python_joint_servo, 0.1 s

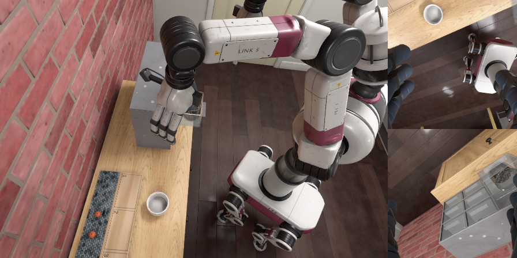R joints 154 -6 50 68 -18 -88 -41, 457 49 501, 0 0 -100, 0 100 0, 126, tips 0 -75 145, 23 74 147, 0 74 147, -23 74 147. L joints 160 -8 -53 82 23 -90 45, 423 451 530, 0 0 -100, 8 -100 0, 96, tips 0 60 145, 23 -54 147, 0 -54 147, -23 -54 147. Torso joints 243. Camera 217 742 1040, 26 -49 -84, -80 -59 9
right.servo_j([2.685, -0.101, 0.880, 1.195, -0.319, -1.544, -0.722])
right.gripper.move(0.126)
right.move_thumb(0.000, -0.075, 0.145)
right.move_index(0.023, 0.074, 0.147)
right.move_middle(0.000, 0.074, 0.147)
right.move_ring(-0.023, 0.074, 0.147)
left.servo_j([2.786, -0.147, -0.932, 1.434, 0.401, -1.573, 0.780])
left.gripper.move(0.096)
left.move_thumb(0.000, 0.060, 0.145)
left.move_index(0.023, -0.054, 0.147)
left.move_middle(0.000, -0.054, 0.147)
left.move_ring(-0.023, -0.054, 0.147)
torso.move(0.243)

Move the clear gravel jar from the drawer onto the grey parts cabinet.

right.servo_j([2.686, -0.100, 0.880, 1.196, -0.319, -1.544, -0.722])
left.servo_j([2.761, -0.236, -0.901, 1.538, 0.471, -1.512, 0.877])
left.gripper.move(0.080)
left.move_thumb(0.000, 0.053, 0.145)
left.move_index(0.023, -0.042, 0.147)
left.move_middle(0.000, -0.042, 0.147)
left.move_ring(-0.023, -0.042, 0.147)
